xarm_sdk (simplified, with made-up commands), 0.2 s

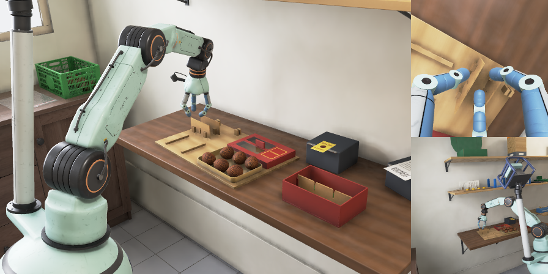R 559 280 89, 1 21 -98, 100 -6 0, 33, tips 0 -25 146, 21 12 147, -21 12 147. Base. Camera -412 -925 675, 59 70 -41, 75 -66 -5
arm.set_servo_cartesian([558.7, 280.3, 89.0, 179.9, -12.3, 86.3])
arm.set_gripper_position(200)
arm.move_thumb(0.0, -24.7, 146.2)
arm.move_index(21.3, 12.4, 146.6)
arm.move_middle(-21.4, 12.4, 146.6)
base.move(0.0, 0.0, 0.0)

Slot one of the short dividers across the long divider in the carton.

arm.set_servo_cartesian([560.1, 280.1, 68.0, 179.9, -12.4, 86.3])
arm.set_gripper_position(146)
arm.move_thumb(0.0, -20.7, 146.2)
arm.move_index(17.3, 9.4, 146.6)
arm.move_middle(-17.4, 9.4, 146.6)
